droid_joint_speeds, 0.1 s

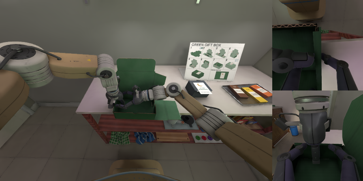R joints 51 7 -46 68 -56 6 121, 447 101 889, 5 95 -31, 100 -5 0, 60, tips 0 -38 146, 0 38 147. L joints 101 6 -112 80 -70 7 73, 449 119 828, 9 0 -100, 4 100 0, 6, tips 0 13 145, 0 -9 145. Torso joints 442. Base. Head 0 45. Camera 109 0 1313, 70 0 -71, 0 -100 0

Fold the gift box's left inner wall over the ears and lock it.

[-0.02, 0.00, -0.02, -0.07, 0.02, 0.04, -0.06, 0.52, 0.000, 0.000, 0.000, 0.000, 0.000, 0.000, 0.01, 0.01, 0.01, 0.03, -0.01, 0.00, 0.02, 1.00, 0.000, 0.000, 0.000, 0.000, 0.000, 0.000, 0.001, 0.000, 0.000, 0.00, 0.00, 0.00]
